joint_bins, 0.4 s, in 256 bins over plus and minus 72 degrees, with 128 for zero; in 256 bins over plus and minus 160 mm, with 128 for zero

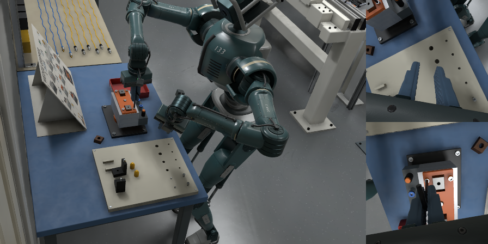R joints 104 11 -100 92 -76 82 163, 427 18 150, 0 0 -100, 100 10 0, 5. L joints 103 75 -100 122 115 -69 -87, 369 220 156, 0 -48 -88, -77 56 -31, 24. Torso joints 412. Base. Camera 821 1250 1155, -34 -68 -65, -93 34 13

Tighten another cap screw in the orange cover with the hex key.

126 128 133 127 126 133 62 0 128 128 128 128 128 128 128 56 128 128 128 128
